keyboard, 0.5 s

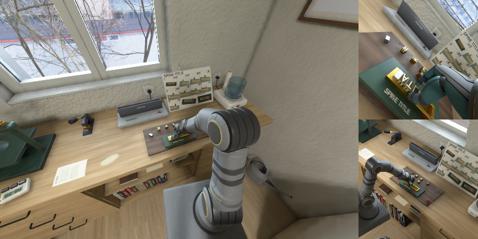R -7 625 464, 0 100 0, -36 0 93, 10, tips 13 23 104, 13 53 105, 6 38 52. Camera 683, 0 72 69, 100 0 0

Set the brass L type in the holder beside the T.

> a6 r25 w5 e6 z8 thumb 0 -8 1 index -1 9 1 middle 0 -1 2
